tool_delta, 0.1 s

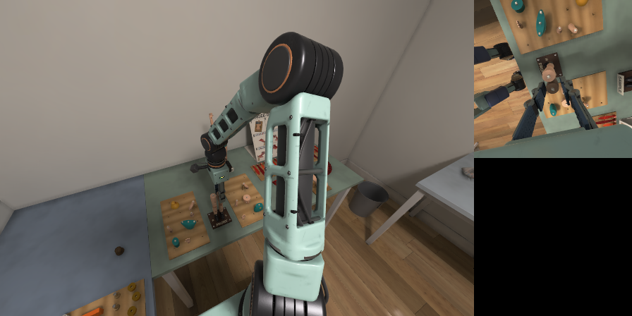R -73 600 473, 0 100 1, -42 -1 91, 37. Base. Camera 766, 0 64 77, 100 0 0

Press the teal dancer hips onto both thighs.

R500500498500500500500
